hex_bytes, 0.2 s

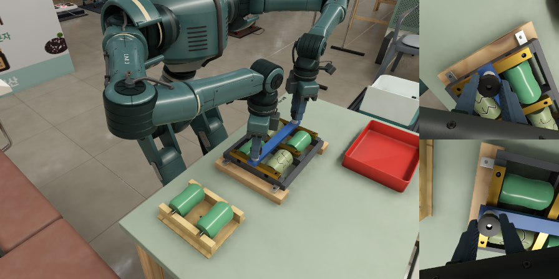R 119 491 574, 0 100 0, 26 0 96, 31. L 265 491 744, 0 100 0, 11 0 -99, 30. Base. Camera 600, 0 62 78, 100 1 0

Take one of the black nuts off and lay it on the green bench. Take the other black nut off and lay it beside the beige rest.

8018007F88027FC2C3C8780080080080380B2B6C82800800800
